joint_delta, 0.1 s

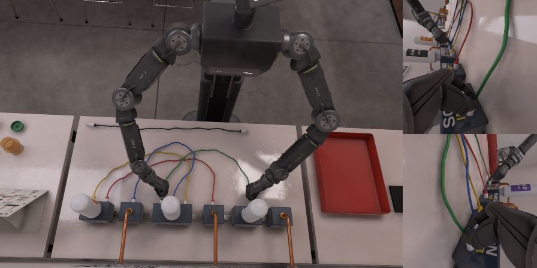R joints 33 45 -72 60 -35 27 27, 522 -274 38, 61 1 -79, -2 100 0, 0, tips 14 31 104, 15 46 105, 5 38 53, -8 35 48, -18 35 43. L joints 49 36 -100 70 13 3 -2, 524 137 39, 60 1 -80, -1 100 0, 0, tips 15 -30 104, 14 -44 105, 5 -37 55, -8 -35 49, -18 -34 45. Torso joints 870. Base. Camera 785 -167 1381, -40 5 -92, -2 100 6

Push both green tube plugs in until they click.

R503497501495500502500500t500508498i500492497m500500500r499501499l500500500 L501498499494501503501500t498498500i500502500m500500503r500501503l500501502 B500500500
